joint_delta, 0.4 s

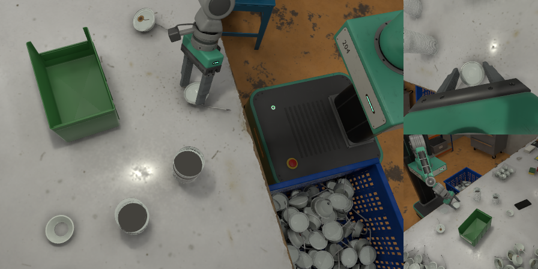R joints 24 34 24 84 -32 31 160, 587 -56 43, 23 40 -89, 30 -90 -32, 68. Torso joints 510. Camera 742 303 895, -16 -26 -95, -96 25 10

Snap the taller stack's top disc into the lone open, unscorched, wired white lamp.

R502500501500497498499515
